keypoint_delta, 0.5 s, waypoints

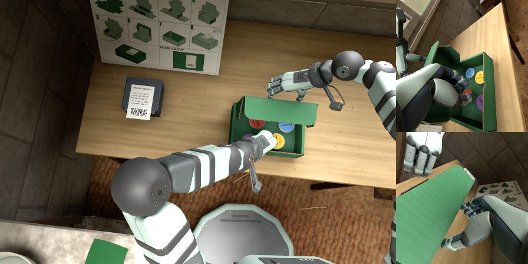R 262 853 303, -2 100 -10, -99 0 15, 70, tips 13 -2 104, 18 81 105, 4 80 105, -10 81 102. L 192 882 154, 2 100 3, -82 3 -56, 15, tips 12 -26 104, 18 -54 105, 3 -53 105, -11 -54 103. Base. Camera 1040, 1 97 22, 100 -1 0

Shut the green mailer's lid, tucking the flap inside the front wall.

R499500499505499500496499501t501500500i500500500m500500500r500500500 L491414495546500535548480542t500502500i500499500m500498500r500498500 B500500500
